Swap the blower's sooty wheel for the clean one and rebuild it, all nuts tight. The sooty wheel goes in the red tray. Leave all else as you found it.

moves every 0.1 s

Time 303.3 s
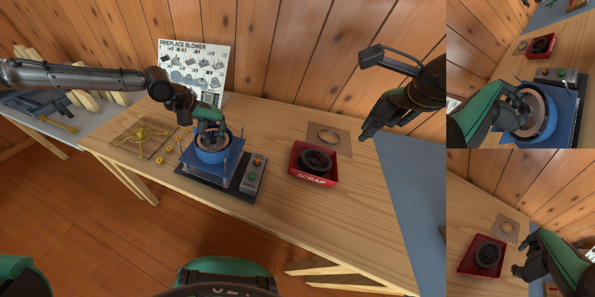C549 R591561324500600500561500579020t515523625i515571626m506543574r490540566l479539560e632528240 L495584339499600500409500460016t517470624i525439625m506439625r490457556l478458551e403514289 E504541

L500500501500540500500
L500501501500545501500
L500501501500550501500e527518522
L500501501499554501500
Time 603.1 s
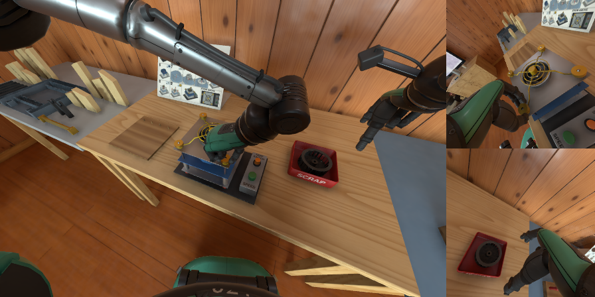C549 R591562323500600500561500579096t515488623i523606624m506606626r490540566l478539560e632527240 L504578314500600500590500457018t515471624i524437626m506438625r490457556l478458551e451495298 E504541

L501500500500548500500e473491494
L500500500501555501500
L500500500501556501500e456496491
L500500500500555500500
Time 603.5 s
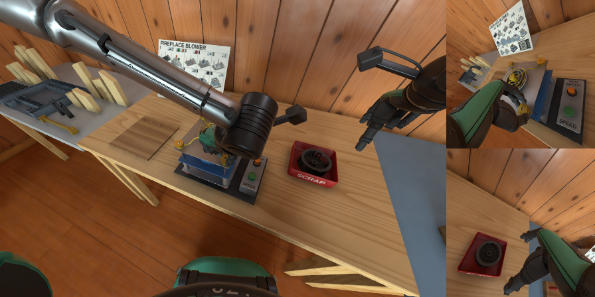C549 R591562323500600500561500579096t515488623i523606624m506606626r490540566l478539560e632527240 L505578315500600500532500405018t514471624i524437625m506438625r490457556l478458551e436492296 E504541

L500500500500555500500e444507486
L499500500501556500500
L499500500501555500500e449516481
L499500500500548500500e463511482
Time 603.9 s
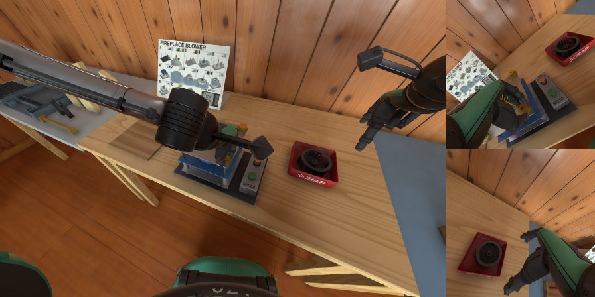C549 R591562323500600500561500579096t515488623i523606624m506606626r490540566l478539560e632527240 L505578314500600500461500408018t514471624i524437626m506438625r490457556l478458551e413497289 E504541

L499500500500542500500e478506486
L499500500500538500500
L500500501500536500500e486516499
L500500501500535500500t503483495i498511497e487527505
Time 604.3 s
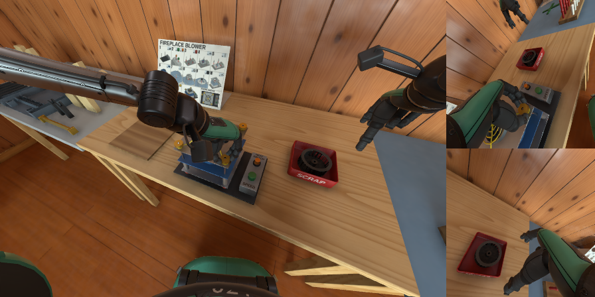C549 R591562323500600500561500579096t515488623i523606624m506606626r490540566l478539560e632527240 L504578314499600500414500449018t514471624i524437626m506438625r490457556l478458551e405501285 E504541

L499500501500535500500
L499500501500537500500
L500501501500540500500
L500501501499544501500e515525520
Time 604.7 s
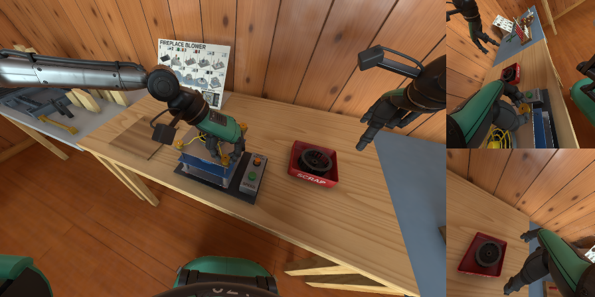C549 R591562323500600500561500579096t515488623i523606624m506606626r490540566l478539560e632527240 L505578314500600501400500508018t517470624i524437626m506438625r490457556l478458551e404514289 E504541

L500501501499550501500
L500501500500555501500t500484495i497513496e535515526
L500501500500556501500
L500501500500556502500e546507523
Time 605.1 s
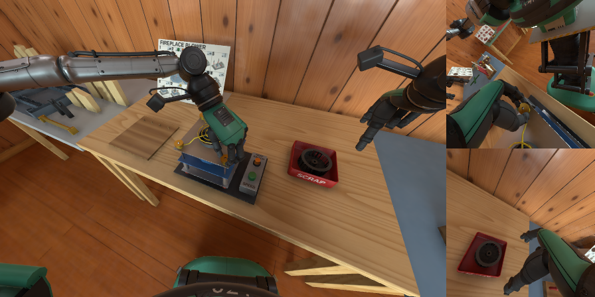C549 R591562323500600500561500579096t515488623i523606624m506606626r490540566l478539560e632527240 L505578314501600501428500569018t517470624i524436626m506438625r490457556l478458551e417521300 E504541

L500501500500556502500
L500501500500556502500e548501515
L500501500500556502500
L500501500500548502500e537497506
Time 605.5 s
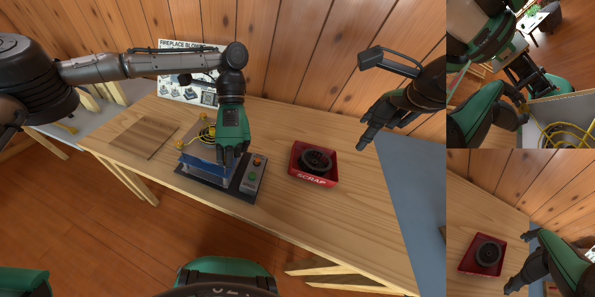C549 R591562323500600500562500579096t515488623i523606624m506606626r490540566l478539560e632527240 L505578314501600500512500599018t516470624i523436626m506438625r490457556l478458551e436522306 E504541

L500501500500526502500
L500501500501508501500
Lt499484495
hold
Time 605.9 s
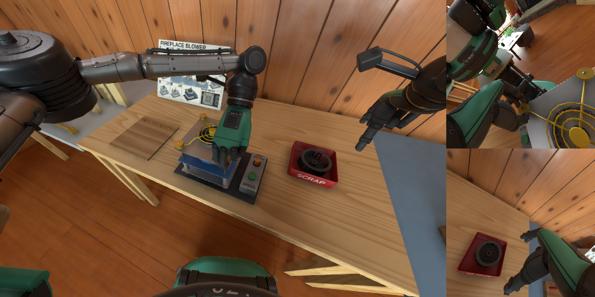C549 R591562323500600500561500579096t515488623i523606624m506606626r490540566l478539560e632527240 L505578315501600499535500594018t516470624i523437626m506438625r490457556l478458551e441522307 E504541

Lt500490497i499508497m500503499
Lt501498500i500501500m500501500
Lt501501500i500499500m500499500
L500501500500499501500t501501500i500498500m500499500
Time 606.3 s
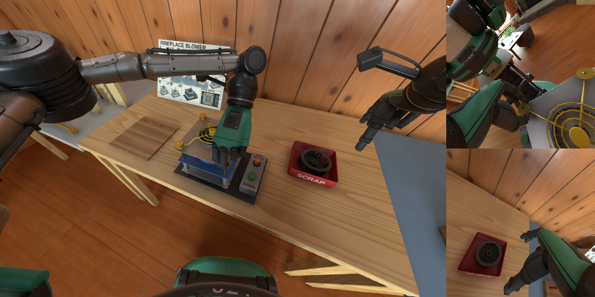C549 R591562323500600500561500579096t515488623i523606624m506606626r490540566l478539560e632527240 L505578315501600500535500594021t516472624i524435626m506437625r490457556l478458551e441522307 E504541

L500501500500495501500t500502500i500498500m500498500
L500500500500488501500t500502500i500497500m500497500
L499499500500478500500t500506500i500493500m500493500r500502502l500501502
L499499500500462500500t500504500i500495500r500502504l500501503e472500495
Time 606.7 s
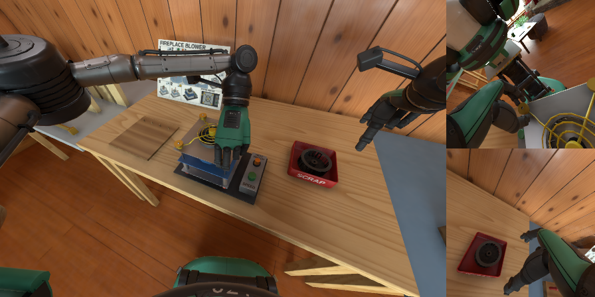C549 R591562323500600500561500579096t515488623i523606624m506606626r490540566l478539560e632527240 L504578314500600500517500599027t516475624i524431626m506433625r490457557l478459551e437523307 E504541

L499499500500450499500i500497499r500502507l501503504
L499499500500445499500l501501505e454497486
L499499500500445499500
L500499500500445499500r500500502l500500503e455492478
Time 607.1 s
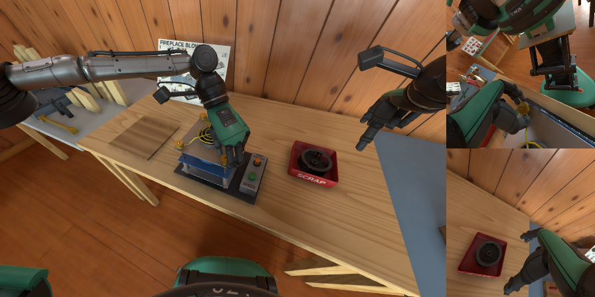C549 R591562323500600500561500579096t515488623i523606624m506606626r490540566l478539560e632527240 L505578314499600500435499576033t515477624i524429625m506429625r490459563l479461557e420521301 E504541

L500499500500444498500i500501500m501500500r500500502
L499499500500444498500r500500502l500500502e463483473
L499499499499447498500
L500498499500454498500e485473479
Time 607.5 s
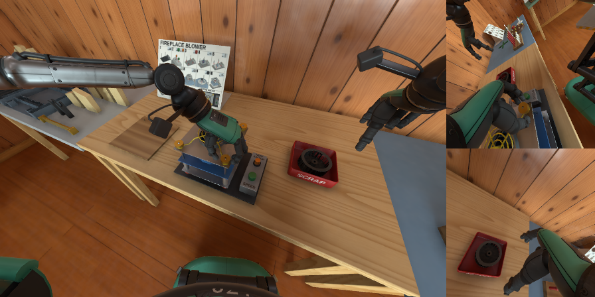C549 R591562323500600500561500579096t515488623i523606624m506606626r490540566l478539560e632527240 L504578315500600499400500506033t515477624i524430625m507429625r490459566l478461559e405515291 E504541

L501498499500460499500e497464483
L501499499500463499500
L500500498500465500500
L500500498500466500500e507485497
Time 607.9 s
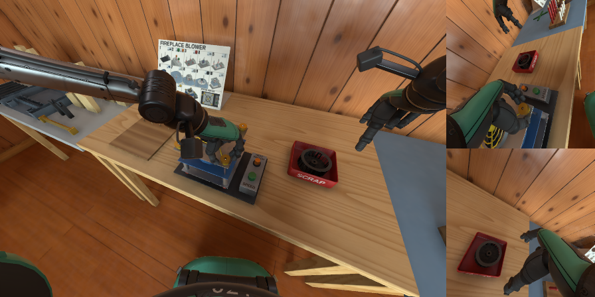C549 R591562323500600500561500579096t515488623i523606624m506606626r490540566l478539560e632527240 L504578314500600499409500459033t515477624i524430625m507429625r490459566l478461559e405500285 E504541

L500499499500466500500
L500499501500461500500
L501499501500456500500e527487512
L501500500500451499500e539484515
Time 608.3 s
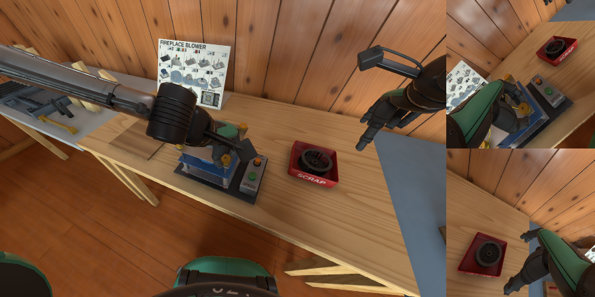C549 R591562323500600500561500579096t515488623i523606624m506606626r490540566l478539560e632527240 L504578314500600499454499411033t516477624i524430625m507429625r490459566l478461559e412497287 E504541

L501500499500447500500
L501500499500445500500e557487517
L501500500500444500500
L500500500499444500500e555497511
